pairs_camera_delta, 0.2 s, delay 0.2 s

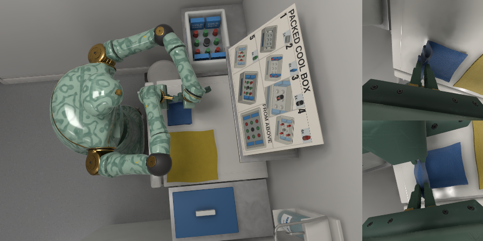R -57 -104 1232, 34 -1 94, 9 100 -3, 9. L 13 -106 1232, -19 4 98, 8 100 -2, 9. Base. Camera 1277, 0 -21 -98

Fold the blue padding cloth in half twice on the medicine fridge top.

R: position x=+2 y=+31 z=+7 rotation rx=+2.8 ry=-0.2 rz=+0.5 grip=-4 | L: position x=+2 y=+32 z=+8 rotation rx=+3.4 ry=-0.3 rz=+0.1 grip=-3
